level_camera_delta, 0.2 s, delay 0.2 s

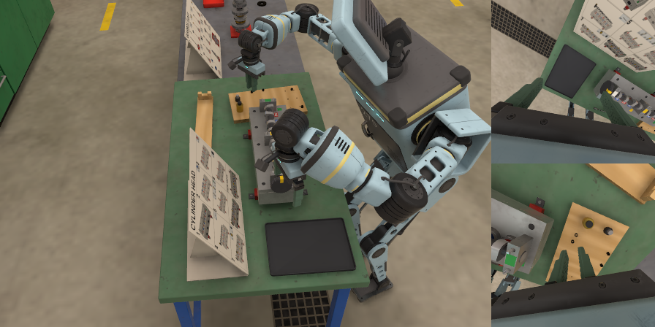R -15 1073 1458, 0 100 -1, -68 0 73, 20. L 79 890 764, 0 100 0, -36 0 93, 110. Base. Camera 1229, -3 72 69, 100 4 0

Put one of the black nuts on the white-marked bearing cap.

R496571507500564500500 L500500500
